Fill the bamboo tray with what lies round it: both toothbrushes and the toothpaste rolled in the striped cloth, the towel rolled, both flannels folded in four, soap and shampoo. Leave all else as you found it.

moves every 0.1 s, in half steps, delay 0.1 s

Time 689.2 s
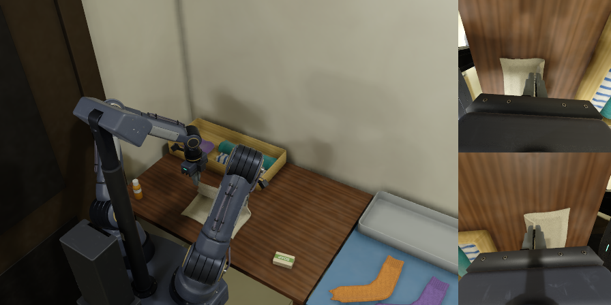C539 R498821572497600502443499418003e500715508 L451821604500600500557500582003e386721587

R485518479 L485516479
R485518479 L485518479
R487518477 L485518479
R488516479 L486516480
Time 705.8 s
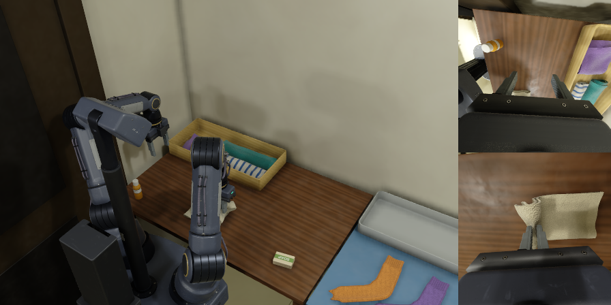C539 R477828572505600496416506554009e474713519 L414799634505600497557500582072e365716577

R477486513495500493500
R476488512494500492500
R478492510494500492500
R479498512494500492500
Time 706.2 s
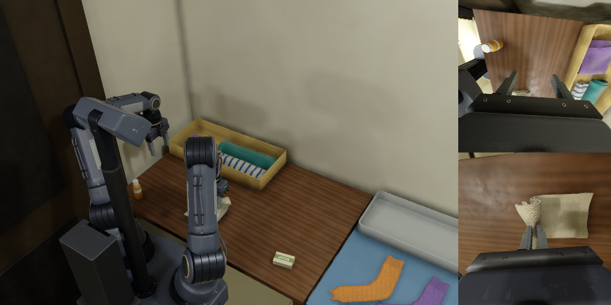C539 R472825575510599492417513554009e469714521 L414799634505600497557500582072e365716577

R479500512494500492500
R479504512493500490500
R481506511492500488497
R481508511492500488500
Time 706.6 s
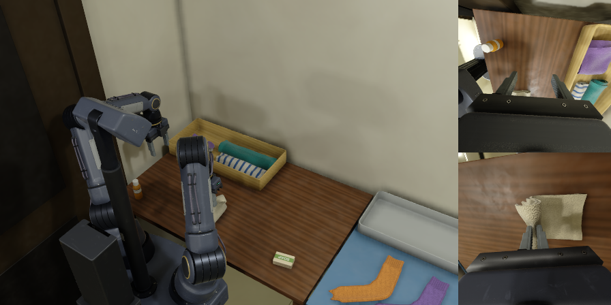C539 R468826578517598488418521553009e463717525 L414799634505600497557499582072e365716577

R480508509493500490500
R481510508493500490500
R484510509493498490500
R486512507495498489500
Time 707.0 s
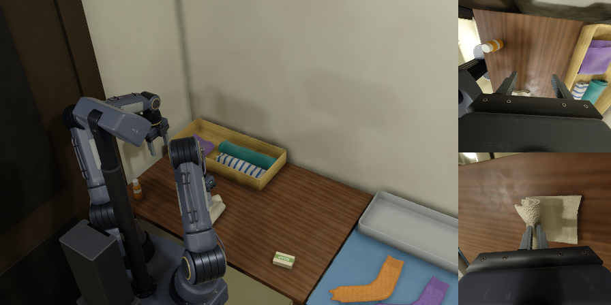C539 R464828581524595483420530551009e456721530 L414799634505600497557499582072e365716577

R486514507495500489500
R485516506492500488500
R486516507492500488500
R487516506491500487500
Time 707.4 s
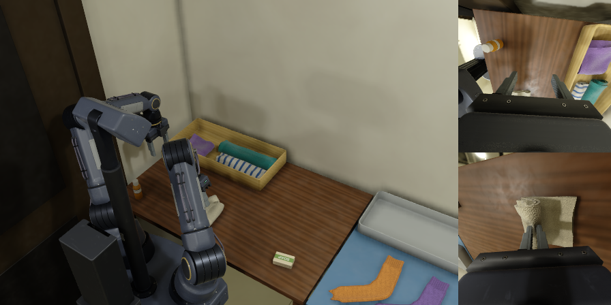C539 R460831583532592478422538549009e450726534 L414799634505600497557499582072e365716577

R487514506491500487500
R486514505490500485500
R488512504491500487500
R491512504491500487500
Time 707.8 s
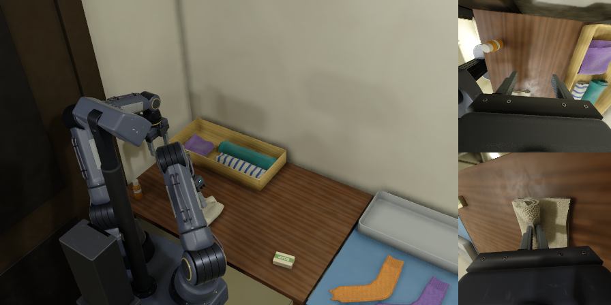C539 R458834584540587472426549546008e444734539 L414799634505600497557499582072e365716577

R494512502491500487500
R494510502492500488500
R496506501495500493500
R497502499498500497500
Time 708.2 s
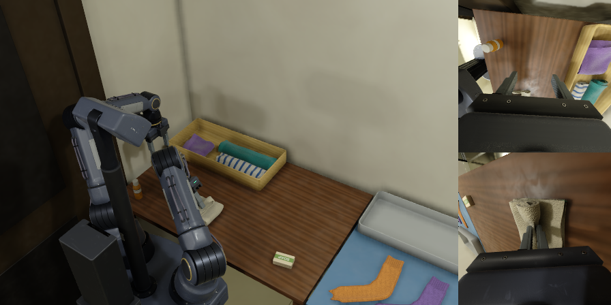C539 R456836585547581467431558543008e439741542 L414799634505600497557499582072e365716577

R501500497
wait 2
R501500497500500500532
R501498497
R501496497503500501500
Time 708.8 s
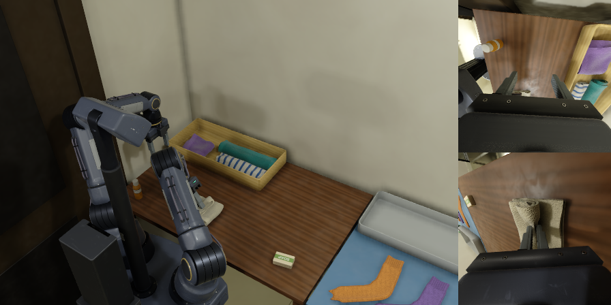C539 R456837585548581466432559543008e438742543 L414799634505600497557500582072e365716577

R502496499
R503496498
R503496498501498502500
hold
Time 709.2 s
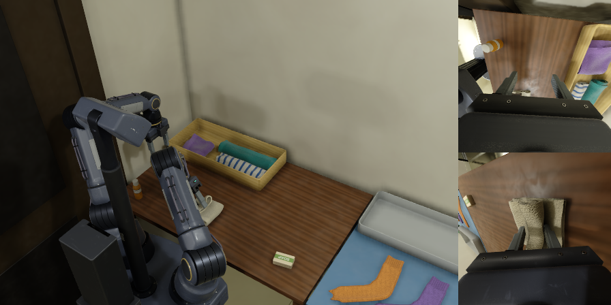C539 R456836585548581467431558544040e438741543 L414799634505600497557500582072e365716577

R501498497501500502500
R501498497
hold
hold
hold
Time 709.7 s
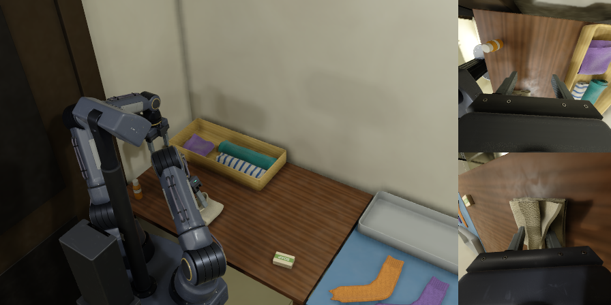C539 R456836585547582468431557544040e439740542 L414799634505600497557500582072e365716577

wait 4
R497500499505500507497
R496500501509500513500
R494498502514500520500
R491500504515500521500
R487498506513500518500
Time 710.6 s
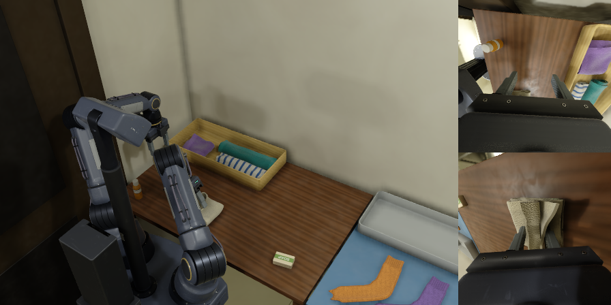C539 R455836586541587472426549546037e442737541 L414799634505600497557500582072e365716577

R487498506509500513500
R484498509508500512500
R482498510507500510500
R482498510506500508500
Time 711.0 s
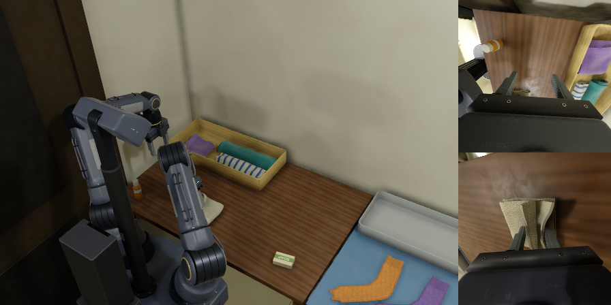C539 R453836588531593479422537550037e445733539 L414799634505600497557500582072e365716577

R482496510506500508500
R481496511507500510500
R479496512507500510500
R477496513507500510500
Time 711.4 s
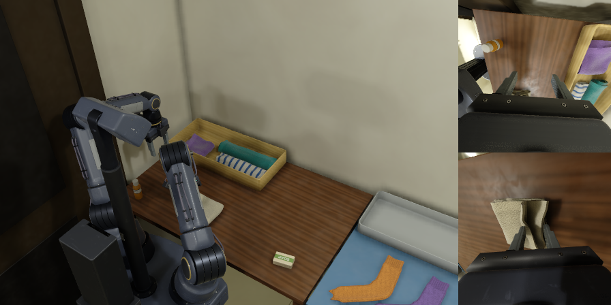C539 R449835591525595483419530551037e447732539 L414799634505600497557500582072e365716577

R477496513508500509500
R479496512508500509500
R482494510506500508500
R484488509506500508500
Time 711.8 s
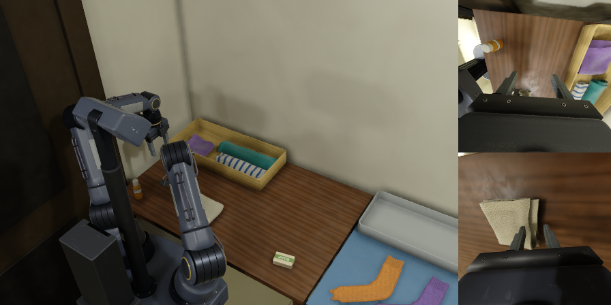C539 R444835594518598488418522552037e447732538 L414799634505600497557500582072e365716577

R487482506507500510500
R491474504507500510500
R492468503506500508500
R494466502506500508500
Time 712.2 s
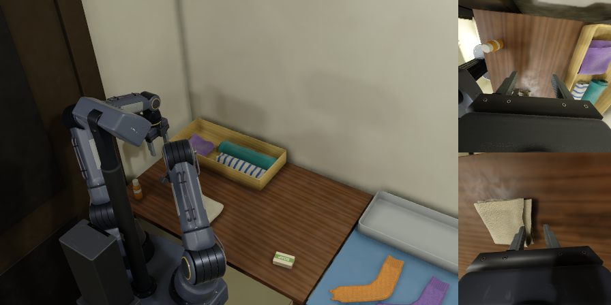C539 R441832596512599492416514553037e450729537 L414799634505600497557500582072e365716577

R497464499505500507500
R504464495505500507500
R512466489503500505500
R526464482503498505500
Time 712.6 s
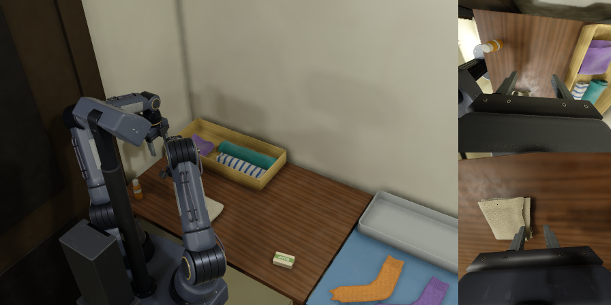C539 R440824596507600496416508553037e453725533 L414799634505600497557500582072e365716577

R539460475503498505500
R549458469503498505500
R555460464502496503500
R562462459502496503500
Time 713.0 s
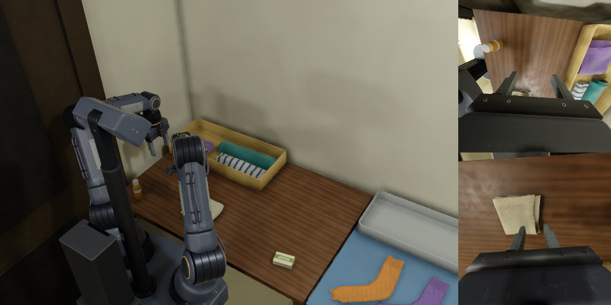C539 R448817592503600498415504553037e460718526 L414799634505600497557500582072e365716577

R565462457502496503500
R566466454501496502500
R567470453501496502500
R566476454501496502500
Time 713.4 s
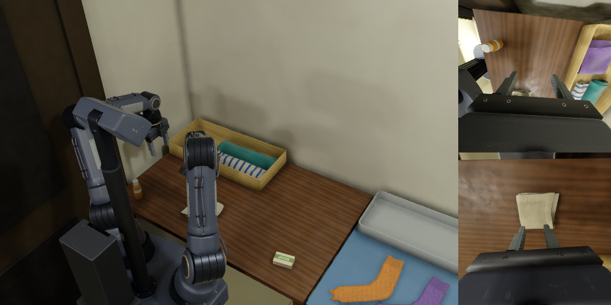C539 R461809583501600500413501550037e470712516 L414799634505600497557500582072e365716577

R562482457500496500523
R558488457500496500500
R561490455500496500500
R565492450500496500500
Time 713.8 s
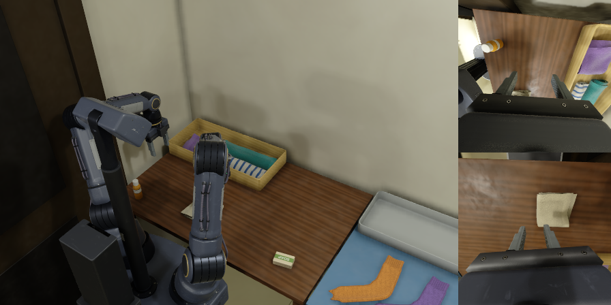C539 R474805575500600501412500547037e478708506 L414799634505600497557500582072e365716577

R568492448499496498500
R572494445499496498500
R572494445500494500500
R568494448500494500500
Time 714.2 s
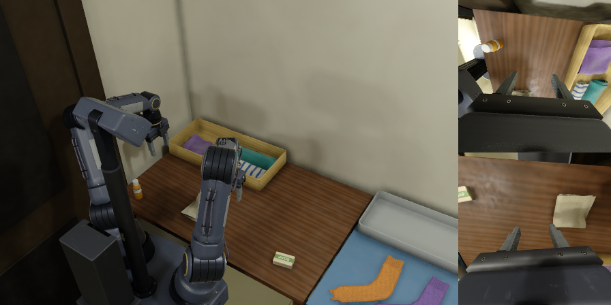C539 R488804564500600500410500545060e485706496 L414799634505600497557500582072e365716577

R564494448
R554496455499496498500
R547498463500496500500
R533498474
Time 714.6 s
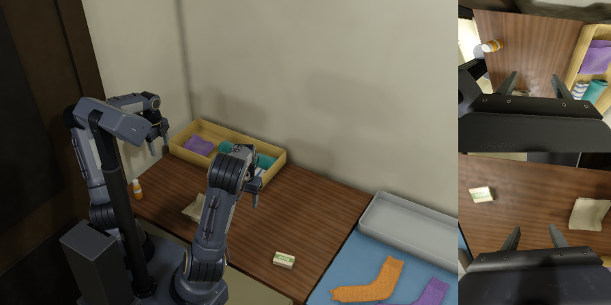C539 R501803555500600500409500541060e489706487 L414799634505600497557500582072e365716577

R524498481500498500500
hold
hold
hold
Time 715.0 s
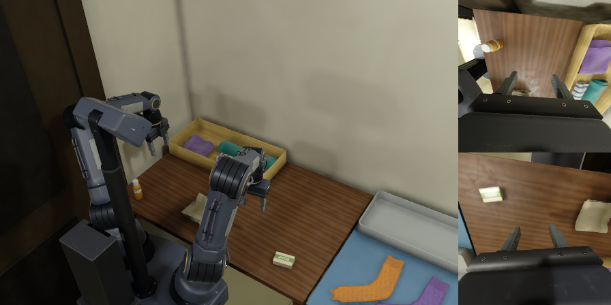C539 R507803551500600501408500540060e491706484 L414799634505600497557500582072e365716577

hold
R501498497
L501500494500500500506
L506502488
L517504479501500502500
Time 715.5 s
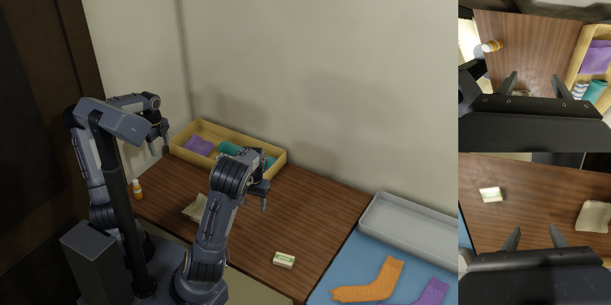C539 R507803551500600500408500540060e491706484 L414800634505600497557500582072e365716577

L527508469
L538512457501500502500
L542516449
L549518441501500502500
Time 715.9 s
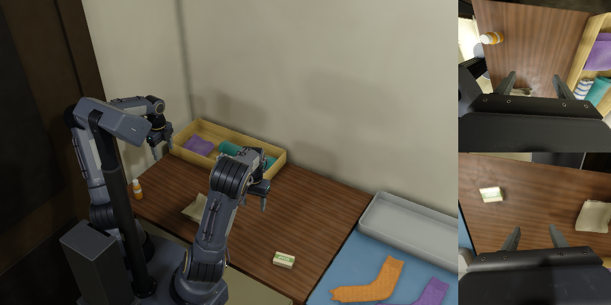C539 R507803551500600500408500540060e491706484 L419802628504600498557500582078e366716576

L553522436
L553524436501500502500
R499500498 L555526435501500502500
L553526436501500502500
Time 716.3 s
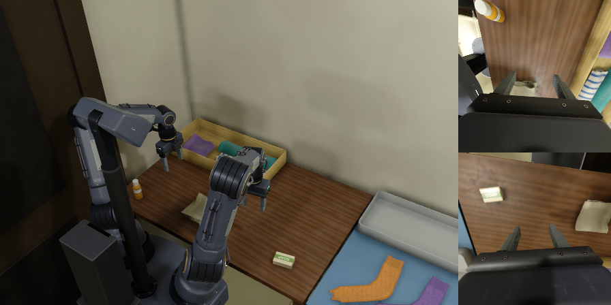C539 R507803551500600500408500540060e491706484 L430806616503600498557500582078e370715576

L548524443501498502500
L544526445
L542530449501500502500
L542534449
